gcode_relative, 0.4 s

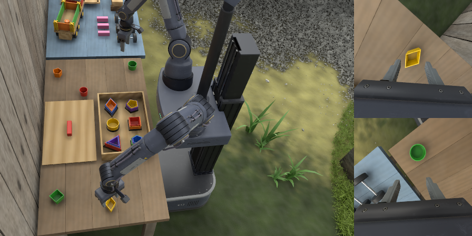R 300 -437 131, 0 0 -100, 48 88 0, 59. L 448 437 71, 0 0 -100, 85 53 0, 55. Base. Camera 482 1043 1439, -23 -58 -79, -97 19 14

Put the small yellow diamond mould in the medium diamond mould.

T2 G91 G1 X-1.1 Y-0.4 Z-15.7
